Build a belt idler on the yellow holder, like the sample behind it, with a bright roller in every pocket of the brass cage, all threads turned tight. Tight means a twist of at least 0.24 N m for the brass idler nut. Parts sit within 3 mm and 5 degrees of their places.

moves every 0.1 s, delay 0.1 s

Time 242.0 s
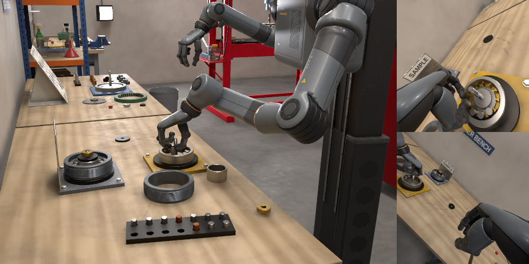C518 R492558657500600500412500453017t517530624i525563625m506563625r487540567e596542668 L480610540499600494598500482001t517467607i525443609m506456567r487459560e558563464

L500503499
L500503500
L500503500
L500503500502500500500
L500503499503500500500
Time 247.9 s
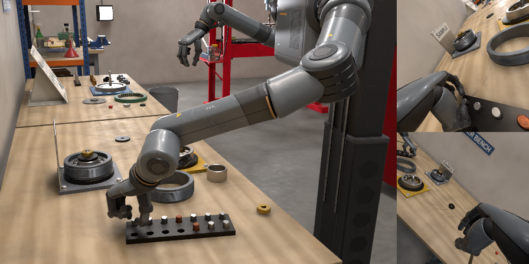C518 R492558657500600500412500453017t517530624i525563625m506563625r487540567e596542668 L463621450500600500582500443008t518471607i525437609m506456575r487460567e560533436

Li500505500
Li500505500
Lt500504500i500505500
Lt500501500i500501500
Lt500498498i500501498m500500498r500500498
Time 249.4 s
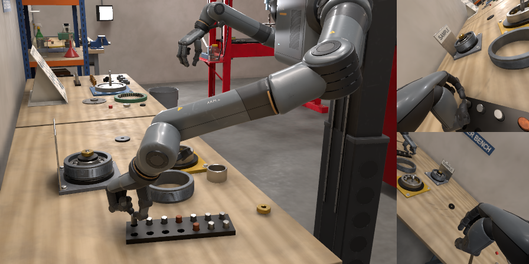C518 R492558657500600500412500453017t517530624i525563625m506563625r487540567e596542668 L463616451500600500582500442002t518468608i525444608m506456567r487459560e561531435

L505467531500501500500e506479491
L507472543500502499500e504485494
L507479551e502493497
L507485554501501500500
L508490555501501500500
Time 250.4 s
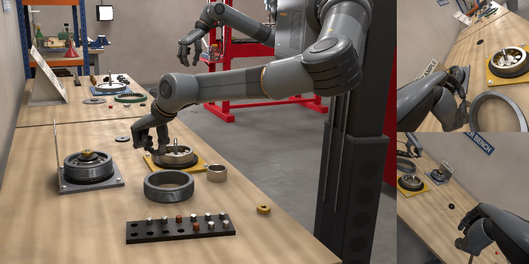C518 R492558657500600500412500453017t517530624i525563625m506563625r487540567e596542668 L470598501500600500579500439001t517468608i525444609m506456567r487458560e560530435

L508502555500502500500
L508503556
L507506554500501500500
L507508550500502500500
L506510542
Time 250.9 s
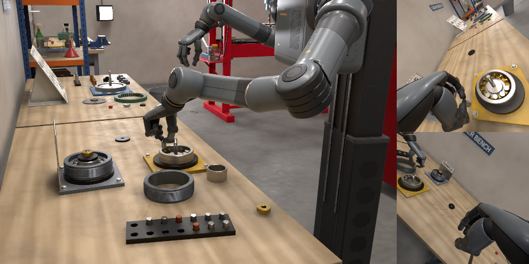C518 R492558657500600500412500453017t517530624i525563625m506563625r487540567e596542668 L474600531500600500577500436001t517468608i525444609m506456567r487458560e552543446

L504512530500501501500
L503513517e496508512
L502513506
L500508501
L500503499
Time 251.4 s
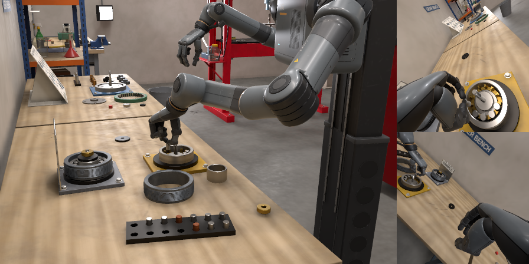C518 R492558657500600500412500453017t517530624i525563625m506563625r487540567e596542668 L475607542500600500576500435001t517468608i525444609m506456567r487458560e548550455

hold
hold
L500500500
L502502500497500502500
L503504501494500504500
L503505502494500505500
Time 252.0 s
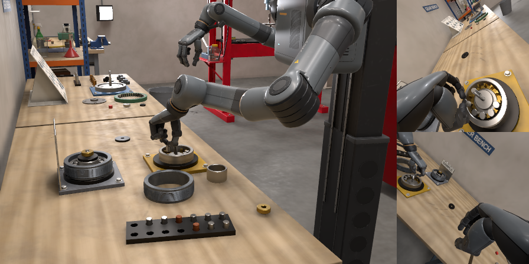C518 R492558657500600500412500453017t517530624i525563625m506563625r487540567e596542668 L475607542498600499576500435001t517468608i525444609m506456567r487458560e548550455

L502505502495500504500
L500505499
L498504497499500501500
L497504497
L498503498
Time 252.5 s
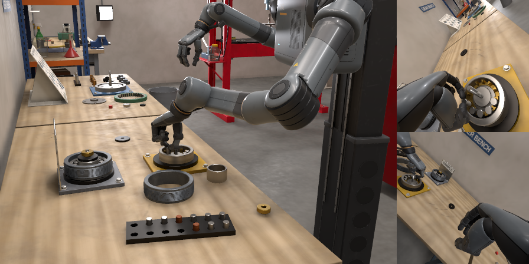C518 R492558657500600500412500453017t517530624i525563625m506563625r487540567e596542668 L476610542493599491576500435001t517468608i525444609m506456567r487458560e549552457

L500503500
L500503500
L500503500
L500503499502500498500t502496498i500503499
L500504499504500497500
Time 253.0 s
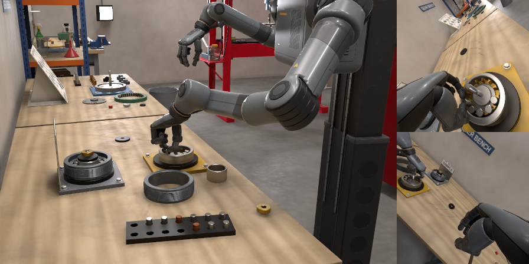C518 R492558657500600500412500453017t517530624i525563625m506563625r487540567e596542668 L475611541493599491576500435001t517468608i525444609m506456567r487458560e549553457

L499504499505500496500
L500503499504500496500
L500501499503500498500
hold
hold
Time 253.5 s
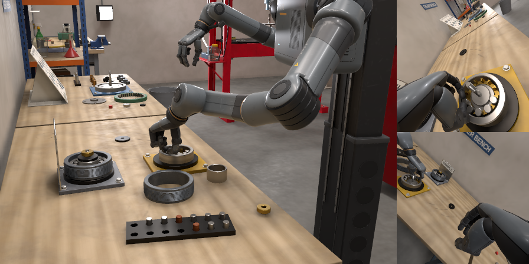C518 R492558657500600500412500453017t517530624i525563625m506563625r487540567e596542668 L475613541498600498576500435001t518467608i525444610m506456567r487458560e549552457

Lt500497499i500503499
Lt500499499i500501499
Lt500501500i500499500
hold
Lt500502500i500498500
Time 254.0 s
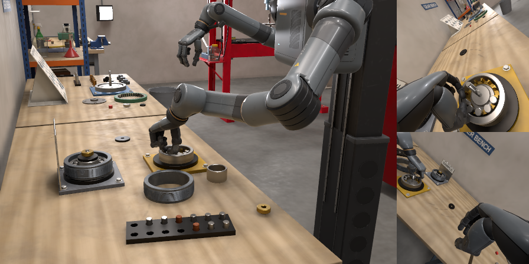C518 R492558657500600500412500453017t517530624i525563625m506563625r487540567e596542668 L475613541498600499576500435002t518468608i525443609m506456567r487458560e549552456

L500500500t500503500i501494500m500500503r500501503
Lt500502500m500500505r500501505
Li500497499m500500506r500501505
Lt499500500r500501504
Lm500500503
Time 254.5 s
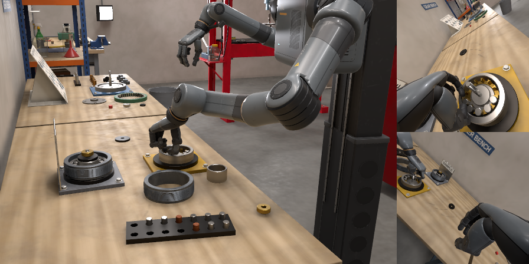C518 R492558657500600500412500453017t517530624i525563625m506563625r487540567e596542668 L475613541498600499576500435007t518470608i525438609m506456573r487459565e549552456

hold
Lr500500501
hold
Lt500502500i500498500
L500494500i500497500
L500487499
L500483488500501500500
L499484475500502500500
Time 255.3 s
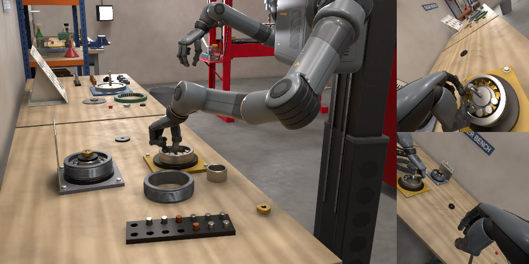C518 R492558657500600500412500453017t517530624i525563625m506563625r487540567e596542668 L475611541498600499576501435009t517472607i526435609m506456575r487460567e549551456

L498487461500503500500
L497490452500504499500
L498493448500505499500
L497495448501505500500e512466473
L497497447500504500500
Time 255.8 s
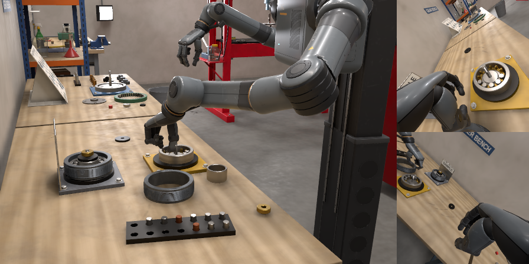C518 R492558657500600500412500453017t517530624i525563625m506563625r487540567e596542668 L474604521498600499572500431010t517472607i526435609m506456575r487460567e554539442

L497498447500504499500
L498500447500504499500
L497501447500504499500
L497502447500504499500
L497503449501504499500
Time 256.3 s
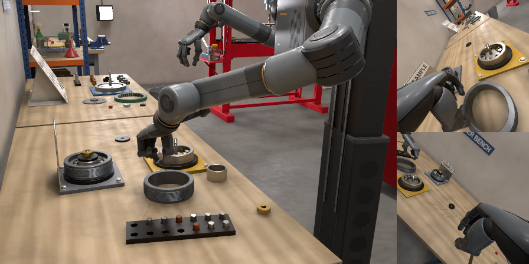C518 R492558657500600500412500453017t517530624i525563625m506563625r487540567e596542668 L473604492499600499566500425010t517472607i526435609m506456575r487460567e560523432

L498505449501505499500
L498507449500505500500
L498509451500504500500
L498512453500504499500
L498514464500504499500
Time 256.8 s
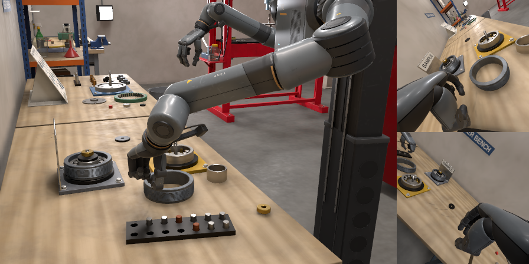C518 R492558657500600500412500453017t517530624i525563625m506563625r487540567e596542668 L472606464499600500560501420010t517472607i526435609m506456575r487460567e563521431

L498516474
L499516486500501500500
L500514494500501500500
L500509499e496503503
Le497499501
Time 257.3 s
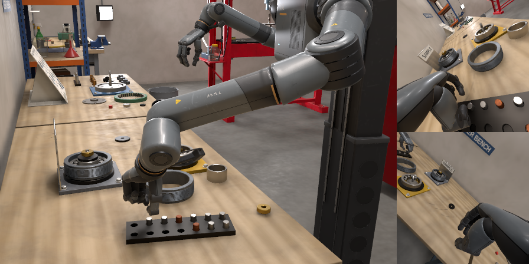C518 R492558657500600500412500453017t517530624i525563625m506563625r487540567e596542668 L471614452500600501557501418010t517472607i526435609m506456575r487460567e561527433

L500500500
hold
L500500500
L500504500
L500508499
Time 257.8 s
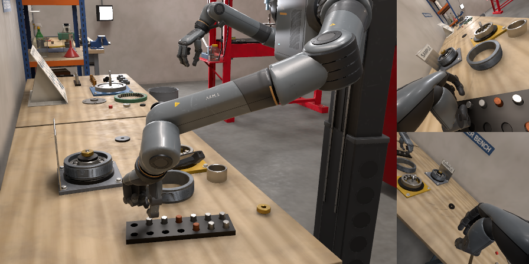C518 R492558657500600500412500453017t517530624i525563625m506563625r487540567e596542668 L471615452500600501557500418010t517472607i526435609m506456575r487460567e560527434

L500511499
L500510500
L500508501
L500505500
L500503499
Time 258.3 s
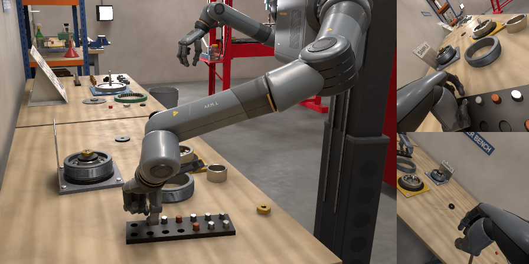C518 R492558657500600500412500453017t517530624i525563625m506563625r487540567e596542668 L471620452500600501557500418010t517472607i526435609m506456575r487460567e559530435

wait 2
Lt500498500i500501500
Lt500495500i499504500
hold
Li499505500
Li499505500
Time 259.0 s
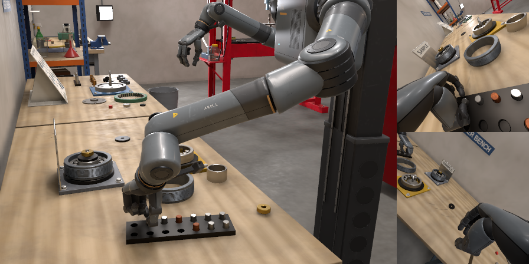C518 R492558657500600500412500453017t517530624i525563625m506563625r487540567e596542668 L471621452500600501557500418004t517468608i525438609m506456575r487460567e559530435

hold
Lt500498500i499505500
Lt501501499i500501499
Lt501499498i500502498m500500497r500500498
Lr500500497
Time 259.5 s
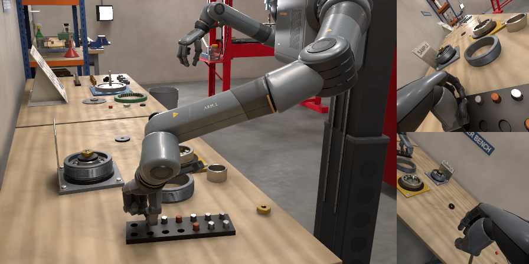C518 R492558657500600500412500453017t517530624i525563625m506563625r487540567e596542668 L471621452500600501557500418001t517467608i525443609m506456575r487460567e559530435

Lt500496499i500503499m500500497
Lm500500497r500500497
Lm500500497r500500497
L500500500m500500497
L500495500m500500497r500499498
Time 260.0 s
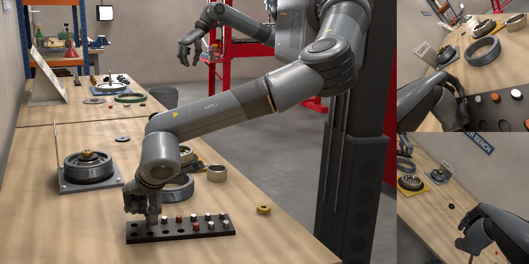C518 R492558657500600500412500453017t517530624i525563625m506563625r487540567e596542668 L471621452500600500557500418001t517467607i525443609m506456570r487460562e559530435

L500487500
L500477504
L501470511
L501469524500501500500e504480492
L501471537500502500500
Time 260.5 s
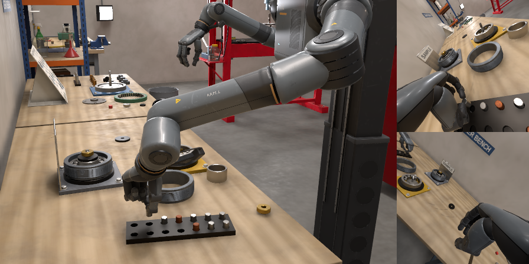C518 R492558657500600500412500453017t517530624i525563625m506563625r487540567e596542668 L471612454500600500557500418001t517467607i525443609m506456567r487459560e561525433

L501477545
L501482549500501500500
L501487550500501500500
L501490551500502500500
L502493552e486503506
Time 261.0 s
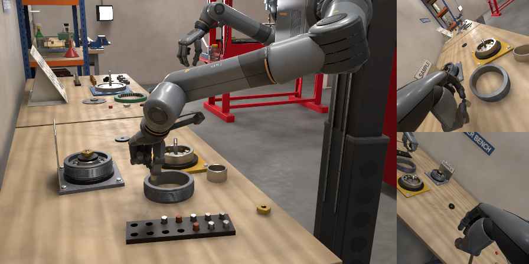C518 R492558657500600500412500453017t517530624i525563625m506563625r487540567e596542668 L471600477500600500555500416001t517467607i525443609m506456567r487459560e561519431

L502495552501501500500e485504507
L501497552501501500500
L501498552500502500500
L501499551
L502501552500501500500
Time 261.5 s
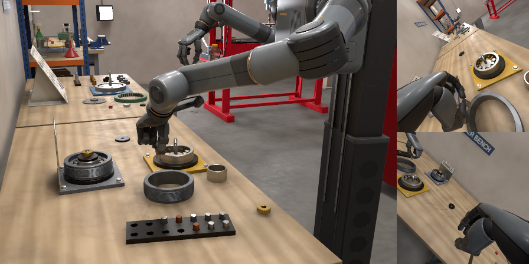C518 R492558657500600500412500453017t517530624i525563625m506563625r487540567e596542668 L472598502500600500553500415001t517467607i525443609m506456567r487459560e552523436

L502502552500501500500
L502504552500502501500
L501506549
L501508546500501500500
L501509537500501500500
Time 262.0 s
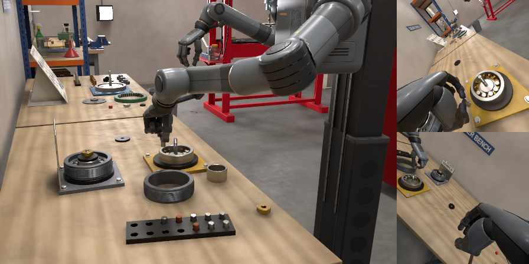C518 R492558657500600500412500453017t517530624i525563625m506563625r487540567e596542668 L473600533500600500550500414001t517467607i525443609m506456567r487459560e542533447

L500511528
L501512516
L501512506
L500509500
hold
